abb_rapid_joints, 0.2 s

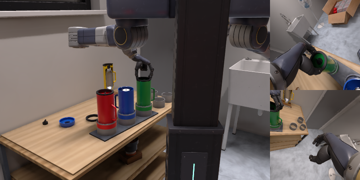R joints 53 67 -64 115 56 -91 30, 474 -185 361, 0 0 -100, 96 28 0, 43, tips 15 17 124, 24 76 125, 6 76 125, -10 40 66, -22 39 59. L joints 51 84 -99 81 112 -51 -46, 532 171 251, 0 -2 -100, -41 91 -2, 64, tips 14 -7 124, 24 -86 125, 6 -85 124, -10 -40 66, -22 -39 60. Torso joints 671. Base. Camera -827 140 615, 95 6 -31, 6 -100 -1
T_ROB_R: MoveAbsJ [53.5,66.9,-63.6,114.6,56.4,-90.8,29.5], vmax, fine, tool0;
T_ROB_R: g_MoveTo 43.4;
T_ROB_R: Set_thumb [15.0,17.4,124.2];
T_ROB_R: Set_index [24.2,76.1,125.5];
T_ROB_R: Set_middle [6.3,75.5,125.2];
T_ROB_R: Set_ring [-10.3,40.3,65.7];
T_ROB_R: Set_little [-21.8,39.4,59.4];
T_ROB_L: MoveAbsJ [50.9,84.1,-98.5,81.1,112.4,-51.3,-46.1], vmax, fine, tool0;
T_ROB_L: g_MoveTo 64.0;
T_ROB_L: Set_thumb [14.5,-6.7,124.3];
T_ROB_L: Set_index [23.7,-86.1,125.4];
T_ROB_L: Set_middle [6.3,-85.3,124.5];
T_ROB_L: Set_ring [-9.8,-40.2,65.9];
T_ROB_L: Set_little [-21.5,-39.1,60.1];
Set_torso [670.5];
Set_base [0.0,0.0,0.0];

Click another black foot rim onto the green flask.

T_ROB_R: MoveAbsJ [53.1,67.0,-63.7,113.8,56.4,-90.6,29.3], vmax, fine, tool0;
T_ROB_R: g_MoveTo 43.6;
T_ROB_R: Set_thumb [15.4,17.9,124.2];
T_ROB_R: Set_index [24.1,76.2,125.5];
T_ROB_R: Set_middle [6.3,75.2,125.1];
T_ROB_R: Set_ring [-10.4,40.4,65.3];
T_ROB_R: Set_little [-20.9,38.9,59.5];
T_ROB_L: MoveAbsJ [50.2,82.3,-99.4,79.3,111.5,-51.1,-47.3], vmax, fine, tool0;
T_ROB_L: g_MoveTo 64.2;
T_ROB_L: Set_thumb [14.6,-7.5,124.4];
T_ROB_L: Set_index [23.8,-86.6,125.5];
T_ROB_L: Set_middle [6.3,-85.9,125.3];
T_ROB_L: Set_ring [-9.9,-39.8,65.9];
T_ROB_L: Set_little [-21.1,-39.1,60.4];
Set_base [-0.1,0.0,0.0];
